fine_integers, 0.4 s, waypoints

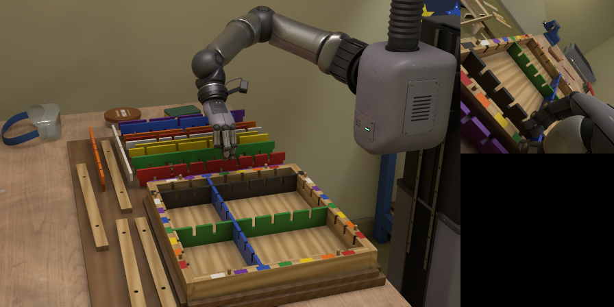R 411 -66 104, 2 10 -99, 1 99 10, 12, tips 13 27 104, 20 52 105, 5 52 105, -9 34 55. Base. Camera 751 1098 636, -26 -88 -40, -96 29 0
41059,-6609,10409,218,31190,1591,1172,1276,2739,10438,1994,5153,10522,540,5188,10517,-853,3374,5522,0,0,0

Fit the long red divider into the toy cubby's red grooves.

42176,-12564,9194,60,31413,1229,1196,1290,2725,10439,1996,5102,10528,535,5142,10522,-878,3378,5533,-16,-8,0
